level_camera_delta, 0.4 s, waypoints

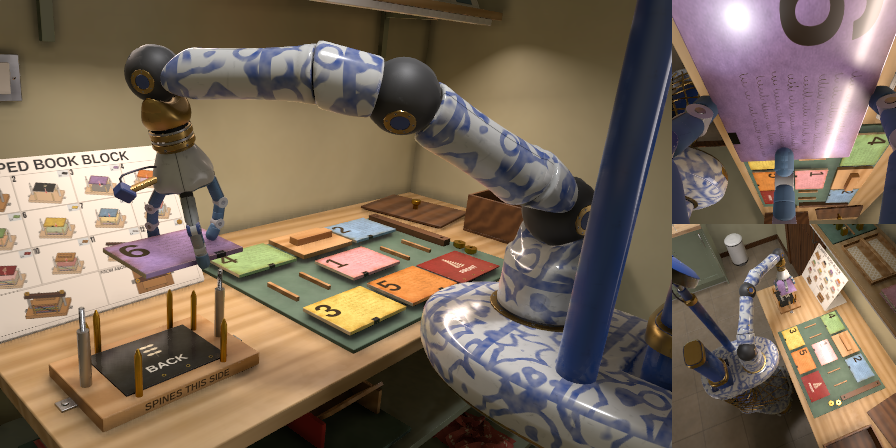R -183 303 832, 20 96 21, -25 -16 96, 96, tips 0 -69 146, 73 41 145, -13 8 147. Base. Camera 508, 2 31 95, 100 -8 0

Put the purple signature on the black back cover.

R481555470499501500485t500507501i492491503m500500500 B500500500
